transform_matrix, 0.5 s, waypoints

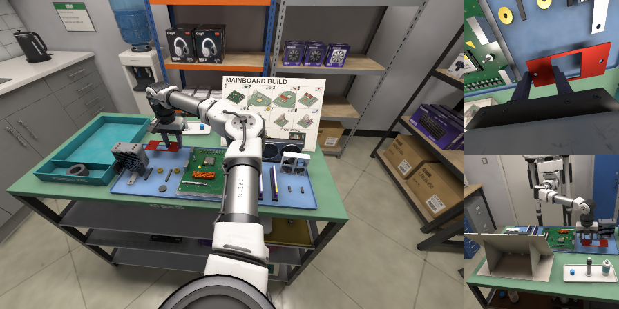R 867 107 58, 0 0 -100, 30 96 0, 43. Base. Head -11 43. Camera 252 -16 540, 72 -14 -68, -20 -98 0
matrix: -0.955 0.295 0.002 0.867 0.295 0.955 0.000 0.107 -0.002 0.001 -1.000 0.058; gripper: 0.043
base: 0.000 0.000 0.000
head: -0.197 0.747

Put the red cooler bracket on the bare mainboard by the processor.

matrix: -0.958 0.286 0.006 0.777 0.286 0.958 0.001 -0.048 -0.005 0.002 -1.000 0.094; gripper: 0.035
